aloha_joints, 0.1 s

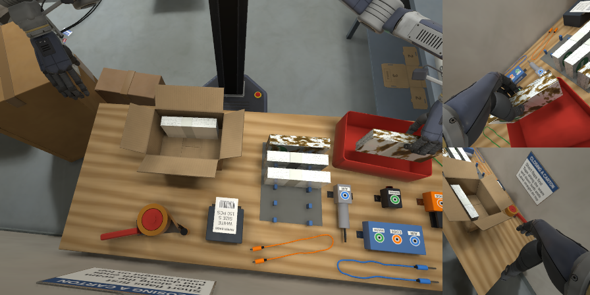R joints 88 68 -52 100 86 -95 -22, 404 -415 326, 0 0 -100, 90 43 0, 96, tips 15 -12 123, 21 106 124, 4 106 125, -13 107 122, -28 104 102. L joints 68 68 -47 56 69 -79 -38, 532 556 236, 0 0 -100, -98 18 0, 25, tips 15 -28 124, 21 -67 125, 4 -68 125, -13 -68 121, -28 -65 109. Torso joints 643. Base. Camera 811 64 926, -32 -7 -94, -6 100 -5
[1.195, 1.187, -0.827, 0.976, 1.200, -1.370, -0.658, 0.26, 0.015, -0.028, 0.124, 0.021, -0.067, 0.125, 0.004, -0.068, 0.125, -0.013, -0.068, 0.121, -0.028, -0.065, 0.109, 1.531, 1.195, -0.910, 1.739, 1.507, -1.655, -0.376, 1.00, 0.015, -0.012, 0.123, 0.021, 0.106, 0.124, 0.004, 0.106, 0.125, -0.013, 0.107, 0.122, -0.028, 0.104, 0.102, 0.643, 0.000, 0.000, 0.000]

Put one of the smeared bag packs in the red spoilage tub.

[1.197, 1.163, -0.830, 0.969, 1.191, -1.351, -0.676, 0.11, 0.016, -0.043, 0.120, 0.021, -0.059, 0.123, 0.004, -0.063, 0.124, -0.012, -0.066, 0.121, -0.028, -0.066, 0.109, 1.532, 1.195, -0.910, 1.739, 1.507, -1.655, -0.376, 1.00, 0.015, -0.012, 0.123, 0.021, 0.106, 0.124, 0.004, 0.106, 0.125, -0.013, 0.107, 0.122, -0.028, 0.104, 0.102, 0.643, 0.000, 0.000, 0.000]
